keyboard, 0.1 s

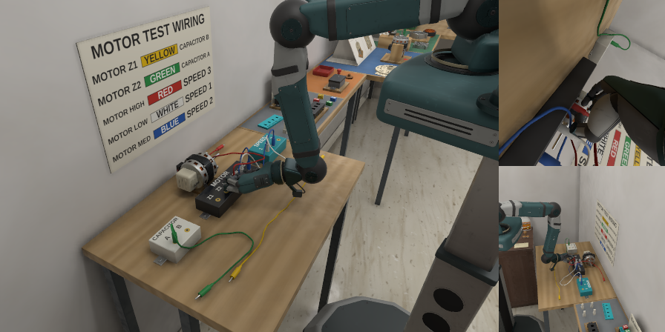R -49 594 820, -62 29 73, -76 4 -65, 10, tips 17 30 106, 18 65 107, 6 45 69. Camera 1492, 0 56 83, 100 0 0

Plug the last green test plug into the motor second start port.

> d4 r5 s4 q1 x1 middle 0 -1 2
